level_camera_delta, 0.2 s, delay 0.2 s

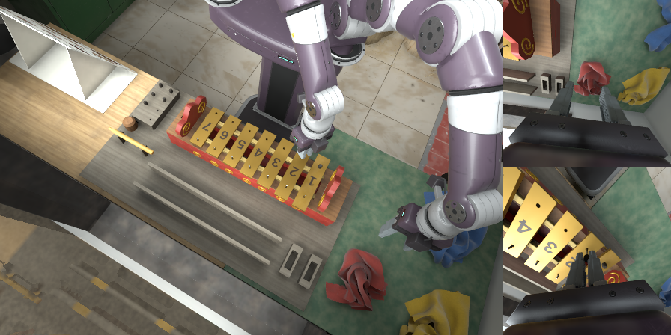R 184 744 332, 3 100 -6, 89 0 45, 11. L 363 669 89, -6 99 -8, 87 1 -49, 50. Base. Camera 1675, 4 93 35, 100 -5 0

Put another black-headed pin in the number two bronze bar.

R500524500500500500489 L500500500 B500500500
